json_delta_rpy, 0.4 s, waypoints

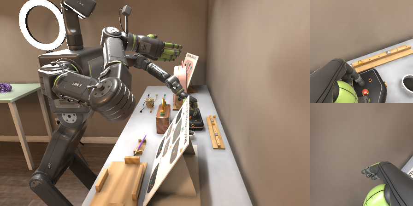R 412 -20 509, 45 89 -2, 82 -43 -38, 96, tips 15 -12 123, 21 106 124, 4 106 125, -13 107 122, -28 104 102. L 517 254 79, 3 -39 -92, -100 -5 -1, 11, tips 15 -29 124, 15 -65 125, 7 -45 64, -10 -43 57, -22 -42 52. Base. Camera 476 -870 577, -14 93 -35, 99 13 -5

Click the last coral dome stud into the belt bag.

{"right": {"position": {"x": -0.2, "y": -0.1, "z": 0.0}, "rotation": {"roll": 0.0, "pitch": -0.1, "yaw": 0.0}}, "left": {"position": {"x": 0.0, "y": -0.9, "z": 3.0}, "rotation": {"roll": 0.0, "pitch": 0.3, "yaw": -0.8}, "grip": 0.11, "thumb": {"thumb_x": 0.2, "thumb_y": -0.2, "thumb_z": 0.1}, "index": {"index_x": 0.5, "index_y": 0.9, "index_z": 0.0}, "middle": {"middle_x": 0.0, "middle_y": 1.6, "middle_z": 8.3}, "ring": {"ring_x": 0.0, "ring_y": 0.9, "ring_z": 6.8}, "little": {"little_x": 1.3, "little_y": 2.3, "little_z": 6.4}}, "base": {"forward": 0.0, "left": 0.1, "turn_left": 0.0}}
